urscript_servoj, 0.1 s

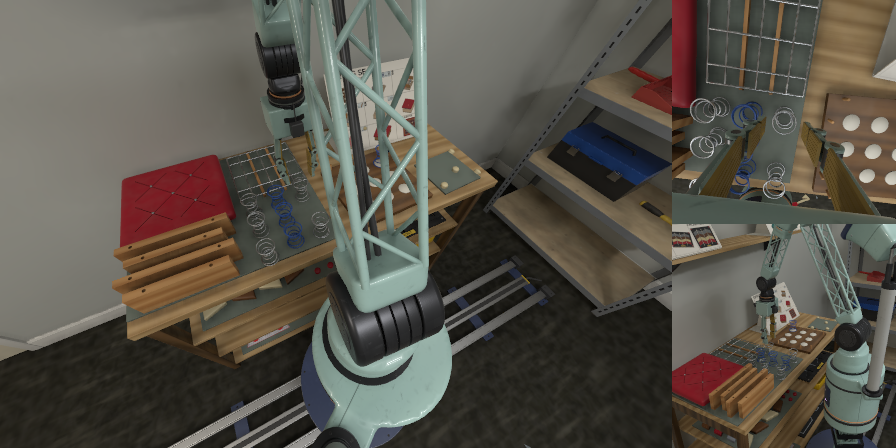R joints 37 23 134 0 23 -4, 447 -309 125, 0 0 -100, -53 -85 0, 72. Torso joints 108. Base. Head -58 54. Camera 19 148 687, 31 -50 -81, -85 -53 0
servoj([0.6371, 0.3968, 2.3400, -0.0013, 0.4066, -0.0785])
rq_move(151)
set_torso([0.108])
set_base([0.000, 0.000, 0.0000])
set_head([-1.0116, 0.9437])

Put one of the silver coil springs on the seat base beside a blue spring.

servoj([0.6368, 0.4023, 2.3409, 0.0048, 0.4004, -0.0836])
set_base([0.000, 0.000, 0.0002])
